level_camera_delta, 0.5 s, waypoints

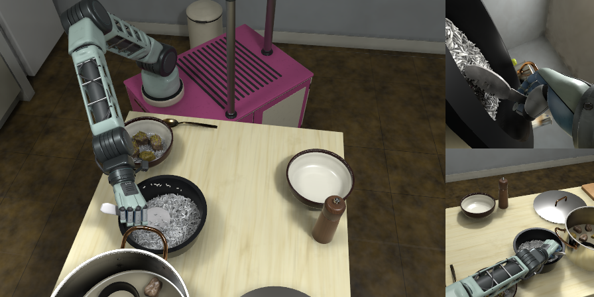R -225 836 404, -5 77 -64, 60 -49 -63, 0, tips 14 34 90, 17 43 92, 6 37 57, -8 35 51, -18 34 46. Camera 913, -2 79 61, 100 2 0

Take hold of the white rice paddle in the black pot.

R482472499499503509500t501501500i500497499m500500500r500500499l500500499
